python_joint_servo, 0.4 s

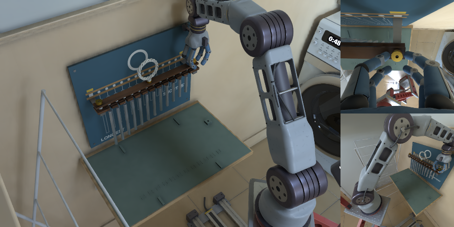R joints 55 32 77 0 70 77, 618 -515 353, 0 -1 -100, -67 -75 0, 30, tips 18 -23 147, 18 23 147, -18 21 147, -18 -21 147. Torso joints 459. Base. Camera 505 582 1165, 14 -69 -71, -98 -19 -1
arm.servo_j([0.960, 0.561, 1.352, -0.001, 1.222, 1.340])
arm.gripper.move(0.030)
arm.move_thumb(0.018, -0.023, 0.147)
arm.move_index(0.018, 0.023, 0.147)
arm.move_middle(-0.018, 0.021, 0.147)
arm.move_ring(-0.018, -0.021, 0.147)
torso.move(0.459)
base.move(0.000, 0.000, 0.000)

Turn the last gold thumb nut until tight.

arm.servo_j([0.976, 0.590, 1.304, -0.006, 1.245, 0.402])
arm.gripper.move(0.028)
arm.move_index(0.018, 0.022, 0.147)
